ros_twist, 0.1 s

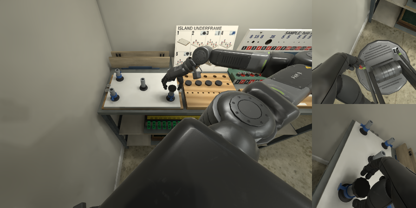R 289 -442 946, -1 0 -100, 84 55 -1, 54, tips 15 12 125, 23 81 126, 6 81 126, -10 40 66, -21 39 59. L 100 145 789, -61 -35 -71, -75 -2 66, 96, tips 15 12 123, 21 -106 124, 4 -106 125, -13 -107 122, -28 -104 102. Base. Head -46 54. Camera 44 -55 1418, 40 -42 -81, -72 -69 1

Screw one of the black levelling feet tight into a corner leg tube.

right_twist: {linear: {x: -0.004, y: 0.001, z: 0.003}, angular: {x: 0.03, y: -0.03, z: 1.89}}
right_gripper: {position: 0.054}
right_thumb: {thumb_x: 0.000, thumb_y: 0.000, thumb_z: 0.000}
right_index: {index_x: 0.000, index_y: 0.000, index_z: 0.000}
right_middle: {middle_x: 0.000, middle_y: 0.000, middle_z: 0.000}
right_ring: {ring_x: 0.000, ring_y: 0.000, ring_z: 0.000}
right_little: {little_x: 0.000, little_y: 0.000, little_z: 0.000}
left_twist: {linear: {x: 0.000, y: 0.000, z: 0.000}, angular: {x: 0.00, y: 0.00, z: 0.00}}
left_gripper: {position: 0.096}
left_thumb: {thumb_x: 0.000, thumb_y: 0.000, thumb_z: 0.000}
left_index: {index_x: 0.000, index_y: 0.000, index_z: 0.000}
left_middle: {middle_x: 0.000, middle_y: 0.000, middle_z: 0.000}
left_ring: {ring_x: 0.000, ring_y: 0.000, ring_z: 0.000}
left_little: {little_x: 0.000, little_y: 0.000, little_z: 0.000}
cmd_vel: {linear: {x: 0.000, y: 0.000}, angular: {z: 0.00}}
head: {pan: 0.00, tilt: 0.00}
